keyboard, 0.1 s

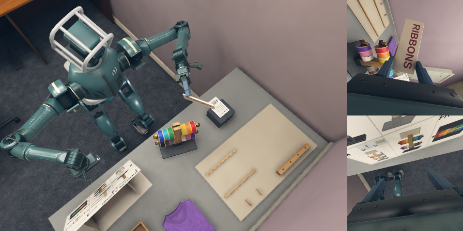R -404 1112 218, 0 100 0, -76 0 -65, 110. L 59 956 533, 19 22 -96, -20 -94 -26, 57. Base. Camera 1274, -1 91 41, 100 1 0

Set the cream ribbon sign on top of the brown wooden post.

L> a9 f1 s7 e4 j1 x9
